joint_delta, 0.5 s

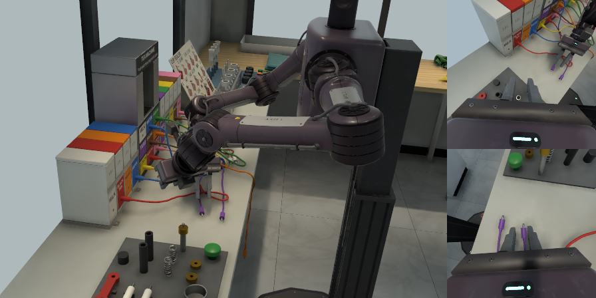R joints 38 22 -59 85 -71 -16 23, 397 51 835, -16 55 -82, 96 28 0, 24. L joints 75 99 -88 122 -40 14 66, 442 301 1015, 43 -52 -74, -77 -64 0, 24. Torso joints 785. Base. Camera 181 1315 1620, 11 -89 -44, -99 -15 5

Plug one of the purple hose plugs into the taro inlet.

R487489486450540503454500 B500500500
